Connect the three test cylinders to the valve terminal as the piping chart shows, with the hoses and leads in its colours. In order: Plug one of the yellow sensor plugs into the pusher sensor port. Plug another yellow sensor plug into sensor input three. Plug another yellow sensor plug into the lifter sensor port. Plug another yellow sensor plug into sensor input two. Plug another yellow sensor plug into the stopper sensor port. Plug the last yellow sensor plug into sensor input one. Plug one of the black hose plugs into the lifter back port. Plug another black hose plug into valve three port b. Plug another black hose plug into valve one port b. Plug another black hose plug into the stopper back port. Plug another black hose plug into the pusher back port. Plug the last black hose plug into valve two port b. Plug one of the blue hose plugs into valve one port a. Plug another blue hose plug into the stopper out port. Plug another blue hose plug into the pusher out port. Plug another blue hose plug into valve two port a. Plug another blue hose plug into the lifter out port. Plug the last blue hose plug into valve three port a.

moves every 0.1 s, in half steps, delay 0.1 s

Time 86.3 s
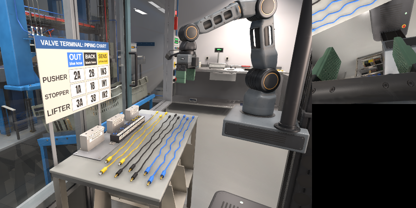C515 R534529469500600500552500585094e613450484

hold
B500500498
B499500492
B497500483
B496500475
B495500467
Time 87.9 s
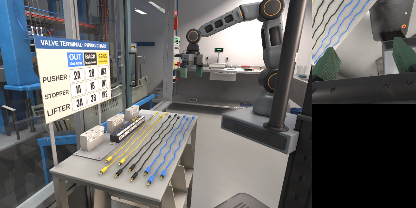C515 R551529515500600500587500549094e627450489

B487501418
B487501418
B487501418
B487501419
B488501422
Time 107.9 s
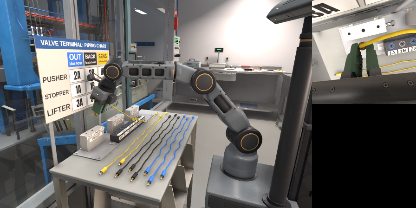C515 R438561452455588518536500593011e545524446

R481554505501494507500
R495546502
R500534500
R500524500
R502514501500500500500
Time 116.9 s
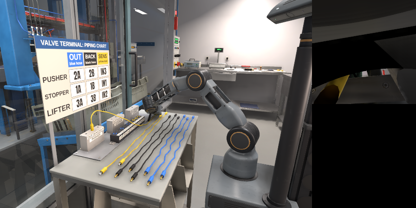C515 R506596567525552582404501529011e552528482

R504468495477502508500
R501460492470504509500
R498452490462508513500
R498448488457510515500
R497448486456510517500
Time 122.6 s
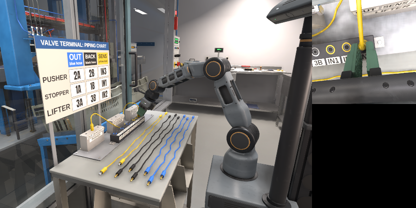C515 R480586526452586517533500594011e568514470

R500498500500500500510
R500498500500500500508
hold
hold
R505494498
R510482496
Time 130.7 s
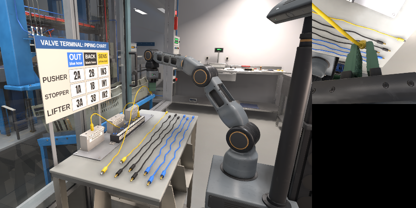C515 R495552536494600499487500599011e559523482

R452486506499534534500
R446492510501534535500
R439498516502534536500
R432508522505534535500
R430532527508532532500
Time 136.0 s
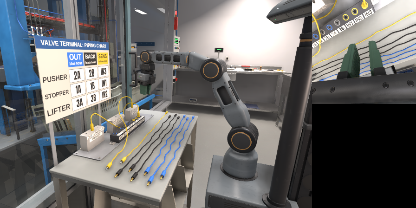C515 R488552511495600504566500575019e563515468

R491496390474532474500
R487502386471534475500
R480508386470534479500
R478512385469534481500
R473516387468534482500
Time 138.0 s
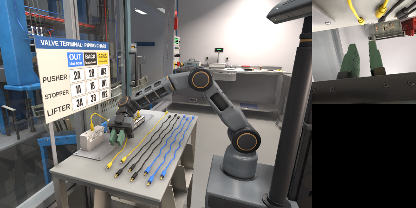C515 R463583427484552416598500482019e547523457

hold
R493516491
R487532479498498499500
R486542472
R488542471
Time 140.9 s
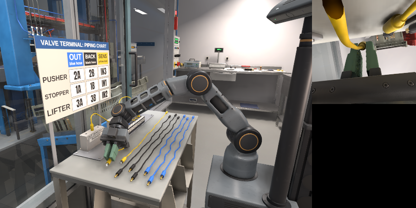C515 R460589413489566425599500485011e544525449

R516442504545492495500
R521438507547490496500
R526440511548488494500
R531440515547486496500
R534442518546484498500
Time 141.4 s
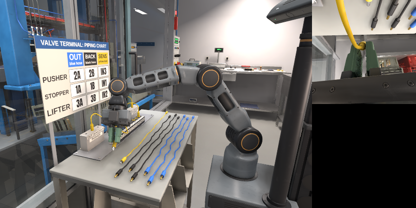C515 R466573416498592460600501495011e552519444

R542442524546482499500
R549444529546480499500
R557444539543476501500
R566444549540474502500
R572446560537472505500
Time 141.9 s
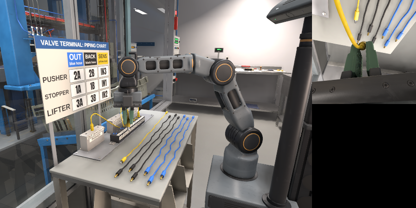C515 R481557426499600500599501515011e564513442

R576452568533470505500
R575458575528470505500
R574462578524468506500
R571466584519468506500
R568470587517468505500
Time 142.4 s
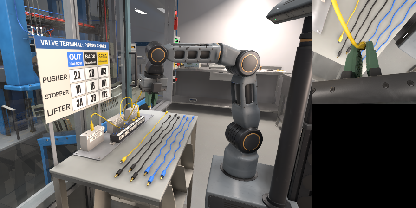C515 R500545446488597523590501543011e589506448

R562476591516468504500
R557480593513466505500
R548484598510464506500
R539488603510464506500
R523494607510462508500
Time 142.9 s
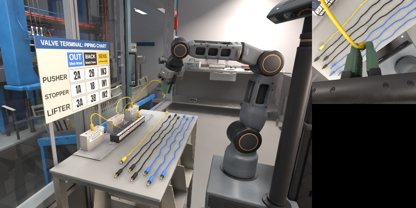C515 R514540473473592528572500569011e610507447

R507500609510462508500
R487506609508462508500
R470514604508464508500
R451522597505468509500
R435528588503474508500
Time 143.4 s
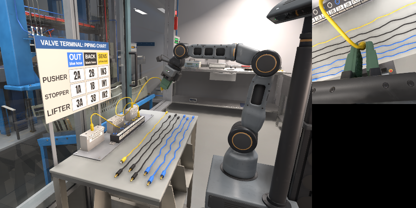C515 R509542501457588522545500589011e602506446

R422534574502480505500
R414540562503484503500
R409550547503490503500
R410562534
R424578522499498502500
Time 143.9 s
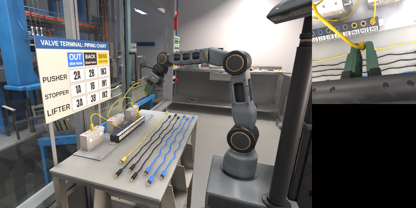C515 R486553516453586518535499594011e580508460

R441590517499498502500
R464590509
R484582502
R496568500
R498554499
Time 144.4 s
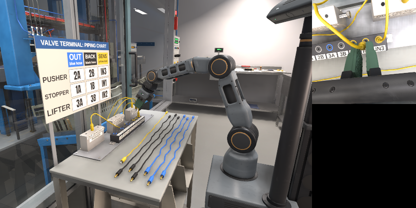C515 R477575518452586518534499594011e570511465

R500538500
R500526500
hold
R500504500
hold
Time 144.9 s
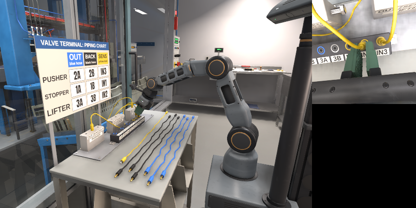C515 R477581518452586518534500594011e569512466

hold
R500506500
R500512500
R500514500
R500512500
R500508500
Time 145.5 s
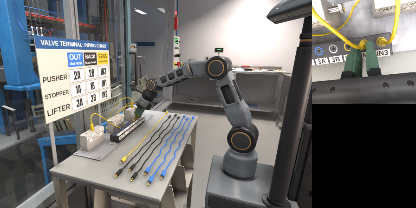C515 R477583518452586518534499594011e568512466

hold
R500506500
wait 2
R500512500
R500520500
R500524500
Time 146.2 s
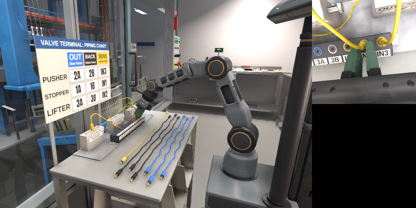C515 R477585518451585518534499594011e568513466

R500528500
hold
hold
R500508500
R500500500
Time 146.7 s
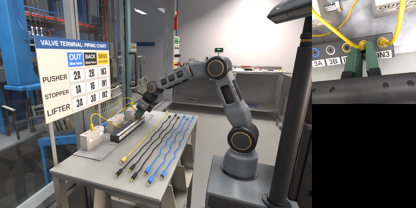C515 R477586518450585518534499594010e568513467

R500498500
hold
R500498500
hold
R500498500500500500510
R500498500500500500509
hold
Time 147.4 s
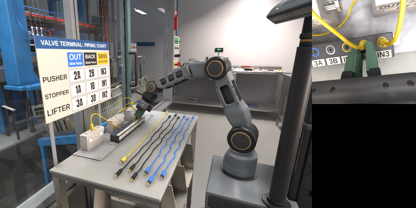C515 R477586518452586518534500594010e568513467

hold
hold
hold
R503498499
R508488497
R513474495499502497500
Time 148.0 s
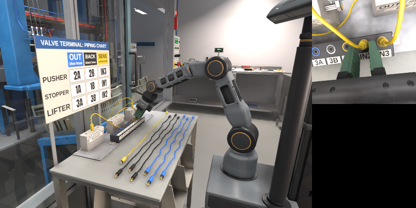C515 R478585518452586518534500594019e569512466

R522452490496506494500
R528436484496508490500
R534422475492514482500
R534418466487522473500
R528424458484528470500
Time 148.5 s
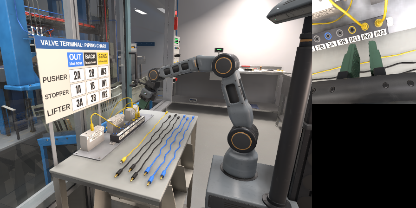C515 R486567512467593516544500590019e575509461

R519436449483530469500
R509450443480530470500
R502462438477532471500
R495474433477532473500
R491484429475532477500
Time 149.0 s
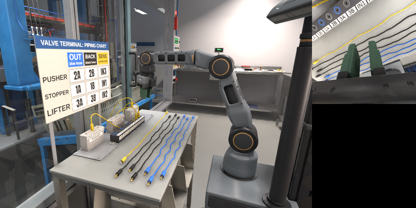C515 R488553496496600504568500573019e567512461

R488492426474534478500
R484496424474534478500
R481502421474534480500
R481508421472534484500
R480512422471534486500
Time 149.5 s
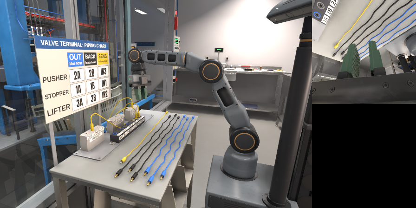C515 R484552475511597479588500547019e558516461

R478516422469534487500
R480522422468534489500
R481526425469536491500
R482532428467536495500
R485536433467534497500
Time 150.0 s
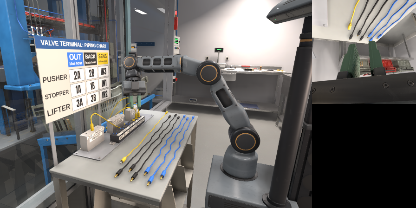C515 R479559455508585448599500516019e557517459

R485542437467534497500
R486550440466534499500
R489556448466534503500
R491560453467534506500
R490562461470530505500
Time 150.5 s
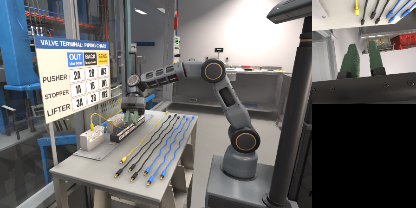C515 R476572439488565425599501485019e560514457

R493558469474526504500
R496548479481522505500
R498534484487516505500
R499520493
hold
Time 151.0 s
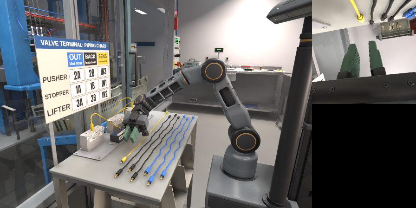C515 R475583434473552419595500468019e560515457

R500500500
hold
R498502499
R496516500
R491532496498498499500
R489540491
R489540485500498500500
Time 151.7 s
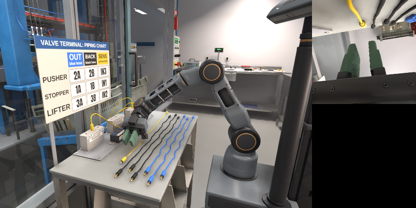C515 R474588433474552419595500469019e555517458

R492532477
R492522473
R494512472
R496508472
R498504478
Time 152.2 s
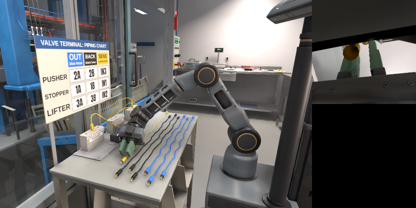C515 R472595426474552419595500470019e552519455

R499502482
R498504490
R500506496
hold
hold
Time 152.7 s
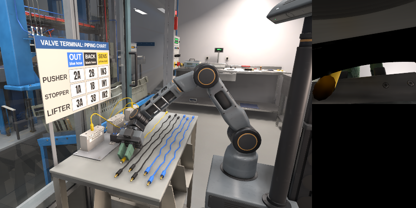C515 R471596423474552419595500470020e551519454

R500502500500500500480
hold
hold
hold
hold
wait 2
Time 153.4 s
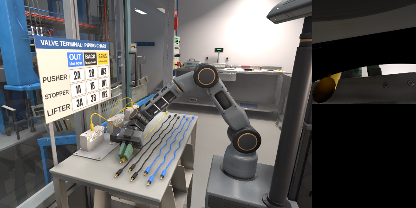C515 R471596423474552419595500470011e551520455

hold
R506486502505500498500
R511468505510498496500
R518448508517492496500
R524434510522486494500
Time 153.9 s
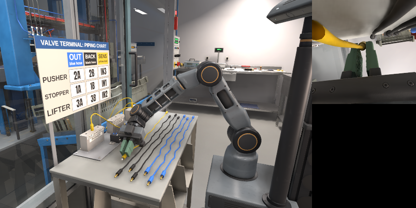C515 R473590424477558422596500472011e556516454

R531418513526478494500
R536408517529474493500
R537404520532470496500
R538402524534466497500
R536404528531464498500
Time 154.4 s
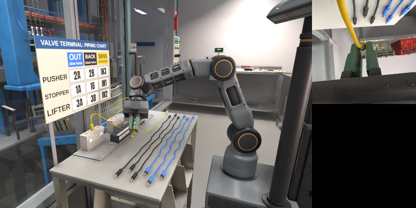C515 R483565429497579439600501497011e567511452

R533410531530464500500
R530416536532464502500
R527420539533464505500
R522428546532462507500
R515436552531462509500
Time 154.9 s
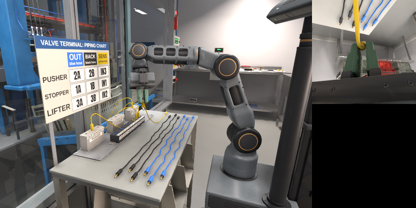C515 R490542439510594466595501531011e568510451

R508446560530464512500
R504452564529464514500
R496462572531464515500
R489470578530464517500
R480480585526466520500
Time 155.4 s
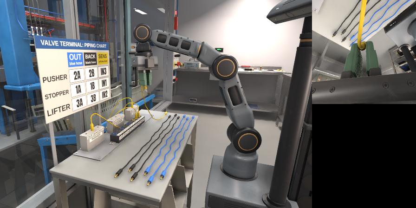C515 R490530458503600496579500561011e567511452

R474486589525466523500
R462496592526464526500
R453506593526466526500
R437518589522468526500
R427526582519468527500
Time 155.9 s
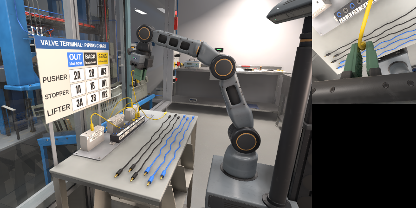C515 R479529482477596515556500583011e567511456

R420538568516470524500
R416550556512474522500
R419566544509480519500
R427578535506484516500
R443592522505488513500
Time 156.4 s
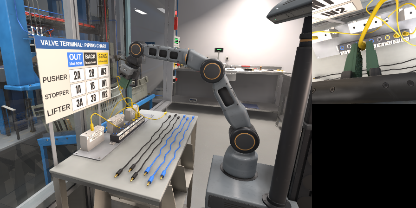C515 R458544496457588518538500593011e558516461

R462602514502492510500
R479594509502496505500
R490582504501498503500
R497566501
R500550500
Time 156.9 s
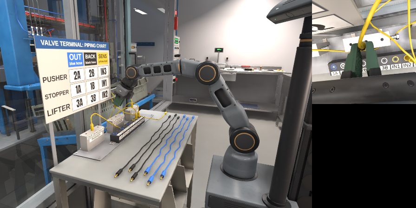C515 R452567498452586518534500594011e556518462

R500536500
R500526500
hold
R500504500
hold
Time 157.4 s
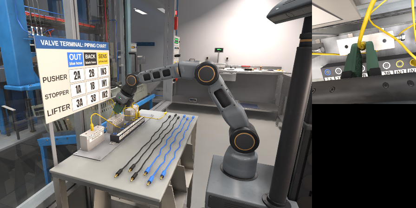C515 R452573498452586518534500594011e555518462

hold
hold
R500506500
R500512500500498500500
R500514500
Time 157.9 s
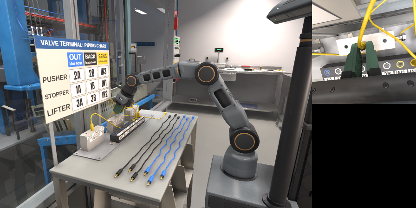C515 R452574498452586517533500594011e555518462

R502512501
R500508500
hold
hold
R500514500
R500522500
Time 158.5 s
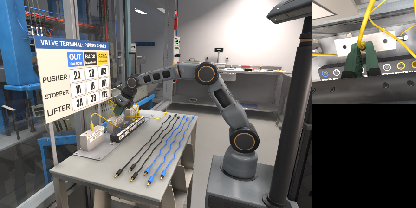C515 R452576498451585517533500594010e555518463

R500528500
R500530500
R500530500
R500520500
R500510500
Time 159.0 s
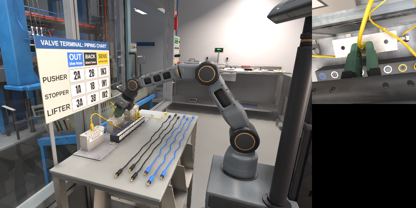C515 R452578498449584518533500594011e555518463

R500498500
R500496500
hold
hold
R500496500500500500510
R500496500500500500508
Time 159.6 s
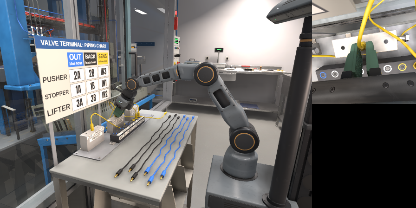C515 R452578498452586517533500594011e555519463

hold
hold
R501502498
hold
R504494500
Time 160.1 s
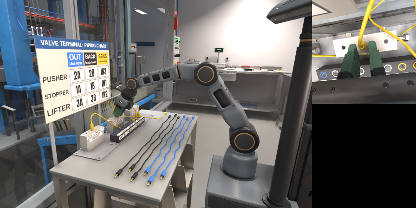C515 R452577498452586517533500594019e555518463

R512482498
R522464494498496495500
R534446490496492490500
R545434495494484482500
R554432501493476471500
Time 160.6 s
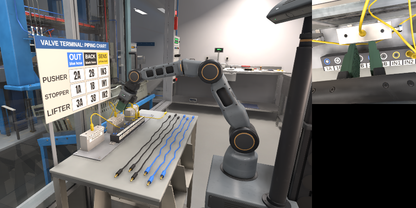C515 R460566497457590512527500596019e560515462

R556438510492472466500
R555452519493470465500
R553466529496468464500
R551476539499466465500
R551482545501466466500
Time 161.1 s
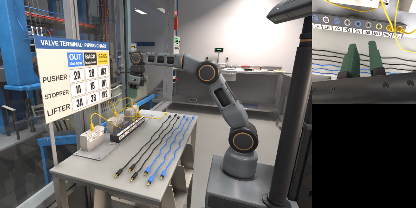C515 R475553503486599500498500600019e557519467

R550488551503466467500
R551496556506466466500
R550500557508466466500
R548504561509464469500
R549510564510464470500
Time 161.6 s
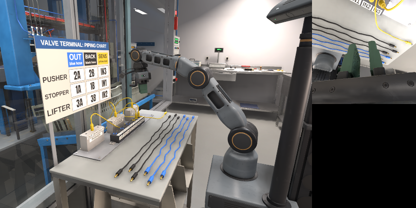C515 R488551518516599506465500594019e551525474

R549514564512464470500
R547516563514464471500
R546520562518464473500
R546524560520464474500
R545528560522464474500
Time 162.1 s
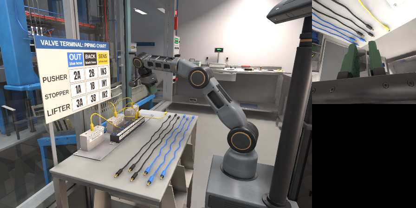C515 R501556535535590528436501577019e554523476

R543534557523464475500
R541540554524464478500
R537546552526464480500
R531552550527464481500
R528558546528466484500
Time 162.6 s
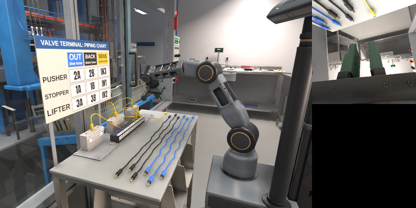C515 R512568550537572559415501552019e562517473

R523562540528468486500
R516560535526470489500
R509552525521474491500
R505542519516480494500
R502528512510486498500
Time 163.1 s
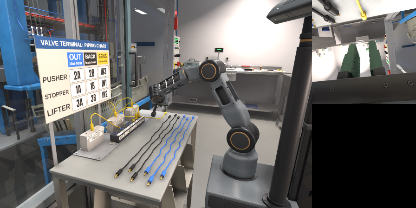C515 R516582558526554580404501530019e563517473

R500514504504494500500
hold
R500500500
hold
hold
R499516513500506500500
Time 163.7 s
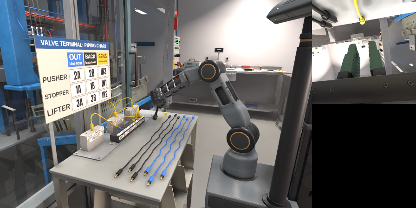C515 R516584559524552582404501527019e563517473

R498532525500512500500
R500542530500512500500
R505542530500508500500
R507534529
R510522528500502500500
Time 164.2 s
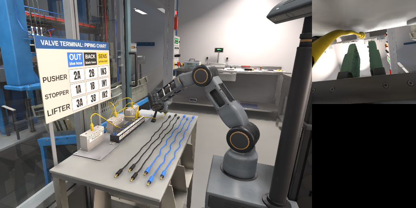C515 R517593567530552580406501535019e557523481

R513512525
R516508524
R516502520
R509502515
R503504508
